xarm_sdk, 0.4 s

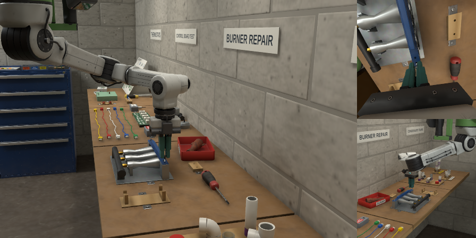R 721 -15 90, -1 0 -100, 100 -3 -1, 8. Base. Camera 476 -1125 481, 25 94 -23, 97 -25 1
arm.set_servo_cartesian([721.4, -15.1, 89.7, -179.6, 0.1, 88.4])
arm.set_gripper_position(71)
base.move(0.0, 0.0, 0.0)

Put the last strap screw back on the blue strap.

arm.set_servo_cartesian([721.1, -15.7, 82.9, -179.6, 0.1, 88.4])
arm.set_gripper_position(0)
